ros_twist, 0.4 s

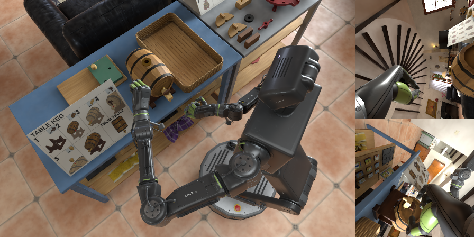R 381 -40 890, 91 -36 -20, 36 93 -2, 30, tips 16 16 107, 16 78 108, 6 43 74, -10 40 66, -21 39 59. L 576 86 1096, 88 -41 -23, 17 73 -66, 0, tips 15 -40 123, 18 -51 125, 6 -44 68, -10 -41 61, -21 -40 55. Base. Camera 99 484 2035, 24 -34 -91, -87 -49 -4

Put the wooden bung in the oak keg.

right_twist: {linear: {x: -0.001, y: 0.002, z: 0.000}, angular: {x: 0.00, y: 0.00, z: 0.00}}
right_gripper: {position: 0.030}
right_thumb: {thumb_x: 0.000, thumb_y: 0.000, thumb_z: 0.000}
right_index: {index_x: 0.000, index_y: 0.000, index_z: 0.000}
right_middle: {middle_x: 0.000, middle_y: 0.000, middle_z: 0.000}
right_ring: {ring_x: 0.000, ring_y: 0.000, ring_z: 0.000}
right_little: {little_x: 0.000, little_y: 0.000, little_z: 0.000}
left_twist: {linear: {x: 0.024, y: 0.237, z: -0.024}, angular: {x: 0.03, y: 0.80, z: 0.40}}
left_gripper: {position: 0.000}
left_thumb: {thumb_x: 0.000, thumb_y: 0.000, thumb_z: 0.000}
left_index: {index_x: 0.000, index_y: 0.000, index_z: 0.000}
left_middle: {middle_x: 0.000, middle_y: 0.000, middle_z: 0.000}
left_ring: {ring_x: 0.000, ring_y: 0.000, ring_z: 0.000}
left_little: {little_x: 0.000, little_y: 0.000, little_z: 0.000}
cmd_vel: {linear: {x: 0.000, y: 0.000}, angular: {z: 0.000}}
